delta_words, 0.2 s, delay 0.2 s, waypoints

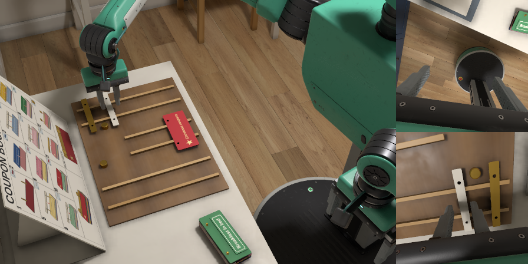R -239 1016 1008, 0 100 1, -93 0 -36, 30. L 281 826 493, 0 100 0, -55 0 84, 110. Base. Camera 1059, 0 75 66, 100 0 0

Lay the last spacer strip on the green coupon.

R left 2 down 16 tipaway 0 L right 0 B500500500
